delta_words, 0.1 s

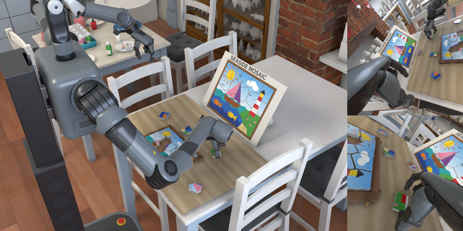R 123 1139 1278, 0 100 2, 5 -2 100, 33, tips 17 12 111, 27 80 112, 6 43 75, -13 40 67. L -184 885 1684, 0 100 0, -96 0 29, 30, tips 16 -15 124, 26 -78 125, 6 -44 75, -13 -40 66. Base. Camera 1903, -3 59 80, 100 6 0

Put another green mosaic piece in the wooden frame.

R down 10 away 1 tipaway 0 open 1t500499500i500500500m500500500r500500500 L right 0t500500500i500500500m500500500r500500500 B500500500
